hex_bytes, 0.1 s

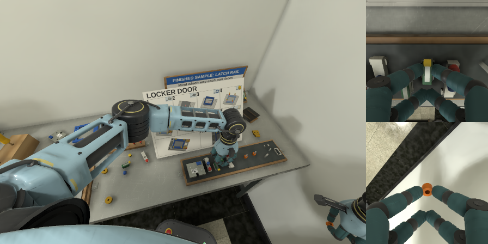R 458 521 28, 22 97 -14, 52 0 85, 9, tips 18 -12 130, 19 14 131, -19 5 131, -19 -8 131. L 166 574 261, 3 99 -14, 97 0 22, 6, tips 18 11 130, 19 -10 131, -19 -5 130, -19 5 130. Base. Camera 613, 0 77 63, 100 0 0

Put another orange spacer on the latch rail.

84283B7EE800800800FFF8008008008008008008008008008008008007FC8057FC800800800FFF7FF83A81D8007B08398007B683A800848837800800800
